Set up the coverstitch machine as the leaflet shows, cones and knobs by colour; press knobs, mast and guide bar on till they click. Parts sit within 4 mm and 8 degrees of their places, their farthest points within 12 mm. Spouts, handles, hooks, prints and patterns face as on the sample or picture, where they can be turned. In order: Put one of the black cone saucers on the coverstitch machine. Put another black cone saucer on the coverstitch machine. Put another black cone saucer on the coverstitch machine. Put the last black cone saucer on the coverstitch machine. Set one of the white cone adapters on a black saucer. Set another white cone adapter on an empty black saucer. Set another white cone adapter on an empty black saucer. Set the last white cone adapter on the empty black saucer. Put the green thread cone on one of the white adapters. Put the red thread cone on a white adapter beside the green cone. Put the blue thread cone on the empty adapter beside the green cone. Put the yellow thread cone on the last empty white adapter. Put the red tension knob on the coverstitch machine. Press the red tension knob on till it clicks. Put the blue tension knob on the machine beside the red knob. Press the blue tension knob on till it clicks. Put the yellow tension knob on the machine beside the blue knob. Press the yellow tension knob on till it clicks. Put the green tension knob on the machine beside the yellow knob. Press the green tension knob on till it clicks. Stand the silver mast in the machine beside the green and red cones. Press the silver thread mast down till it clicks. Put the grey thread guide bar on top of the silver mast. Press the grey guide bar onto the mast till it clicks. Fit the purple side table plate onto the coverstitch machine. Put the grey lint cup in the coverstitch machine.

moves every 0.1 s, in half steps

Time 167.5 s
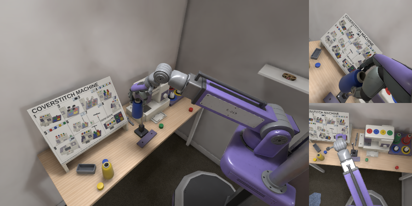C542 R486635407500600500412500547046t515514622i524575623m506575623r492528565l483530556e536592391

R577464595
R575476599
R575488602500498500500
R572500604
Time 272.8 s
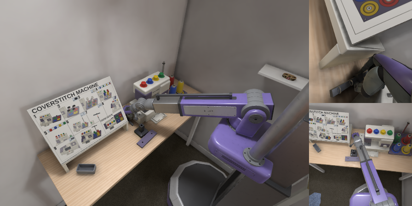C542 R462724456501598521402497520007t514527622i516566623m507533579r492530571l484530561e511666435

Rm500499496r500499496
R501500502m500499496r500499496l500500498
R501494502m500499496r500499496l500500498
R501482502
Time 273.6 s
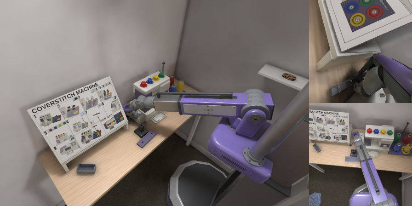C542 R462719456501598521402497520008t515527622i515566623m507532571r492528564l483531556e511662435

Rl501500502
hold
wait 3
R500496500
hold
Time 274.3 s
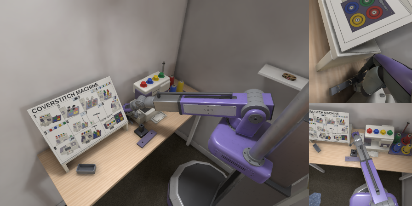C542 R462719456501598521402497520008t515527623i515566623m507533571r492529565l483531557e511662435

hold
R501498502t500510497r500500499
hold
R501496502
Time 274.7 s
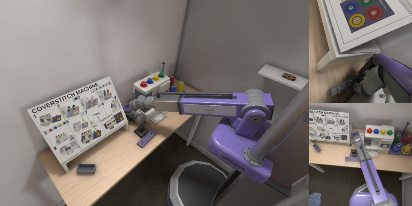C542 R462719456501598521402497520008t514527623i515566623m507533571r492529565l483531557e511662435

R502478503
R502454503498504501500
R501422512498510501500
R502400519500518500500
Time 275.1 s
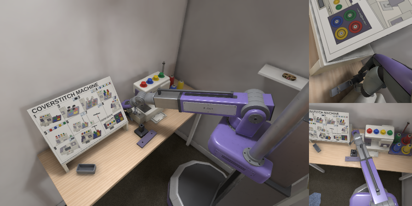C542 R461709457502598520403497524008t514527622i515566623m507533571r492529565l483531557e511655435

R501388527500524500500
R502384532499528498500t501512496i501491498l500500501
R504384535497530500500t502514496i502489498
R506384536500530500500t502515495i502487497r500500498
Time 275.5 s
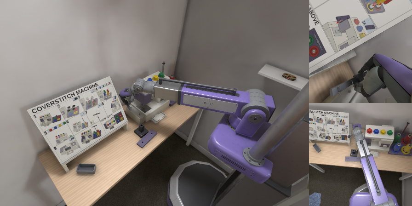C542 R462686463506598518409497542007t514528622i516567623m507533571r492529565l483531557e509636436

R506384536500532500500t502516495i502484497m500500499l501500500
R506384536500532500500t502518494i502482496
R509386541500532500500t502519494
R516388546500534500500
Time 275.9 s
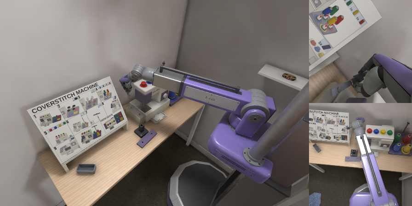C542 R463664471509598516420498560007t514528622i515566623m507533570r492529564l483531557e507618439

R530400558498534501500
R543414568498534501500
R560436580500534500500
R570456585500534500500
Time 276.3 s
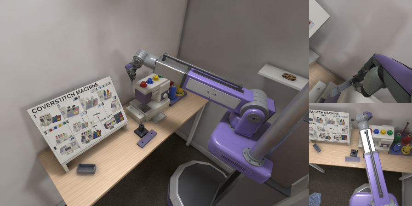C542 R472649484512598513436498577007t514528622i515566623m507533570r492529564l483531557e508604446

R576472590500532500500
R578482593500530500500
R580486592500528500500
R579490591500528500500
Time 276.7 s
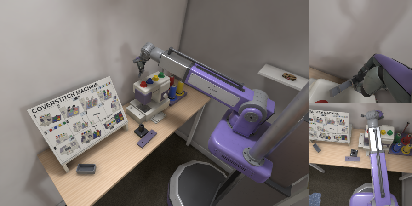C542 R487646502514599509453498588007t514528622i515566623m507533570r492529564l483531557e516600459

R582492591500528500500
R583494590500528500500
R583496590500528500500
R583496590500528500500
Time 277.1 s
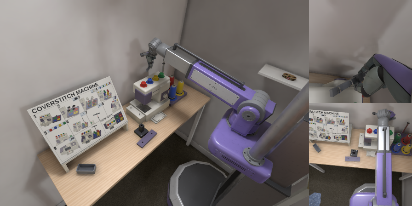C542 R502645519515599506471499596007t514528622i515566623m507533570r492529564l483531557e524599473

R582498591502530499500
R582496591503530500500
R579498591501528502500
R577498595500528500500
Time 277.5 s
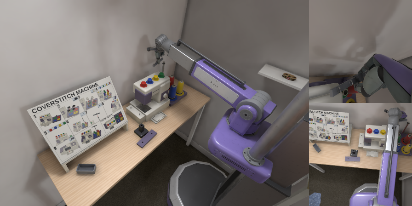C542 R517645537515599503490499599007t514528622i515566623m507533570r492529564l483531557e532599488

R571502597500528500500t502517494i502484496
R563506596500526500500t503519494i503482496
R550510583501522502500
R535514567503516500500
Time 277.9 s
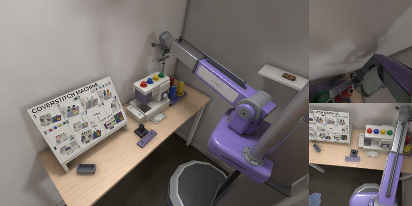C542 R528646555514599500507499600007t514527622i516565623m507533570r492529564l483531557e538599505

R521520542502510499500
R511526524502506499500t501514496i501489498
R505520506t501509498i500494499
Rt501510497
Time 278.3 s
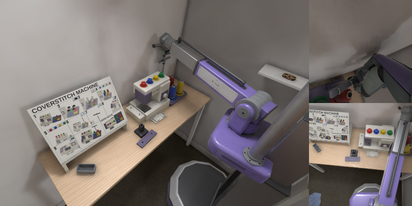C542 R530651559515599500510498599008t514526623i516566623m507533570r492529564l483531557e538603511

R502498499m500500501
R502498499500500500500l501500501
hold
R502498499
R500498500499502498500
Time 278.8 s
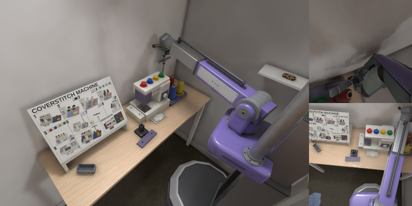C542 R530651559515599500510498599008t514527622i515566623m507533571r492529564l483531557e538604511

R499500498500502497500
R499502498500504497500
R499502498500504497500
R500504500499504496500
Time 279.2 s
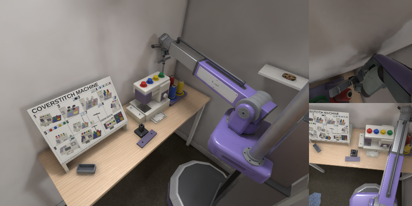C542 R530651559517599500513498599008t514527622i515566623m507533571r492529564l483531557e536604511

R500506500
R500512500
R502516499
R502518499
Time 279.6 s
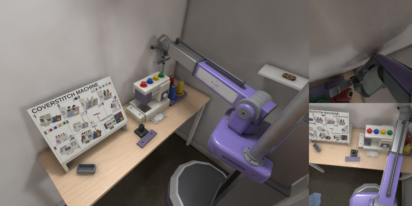C542 R530654559518598499513498599008t514527622i515566623m507533571r492529564l483531557e535606512

R502516499
hold
hold
hold
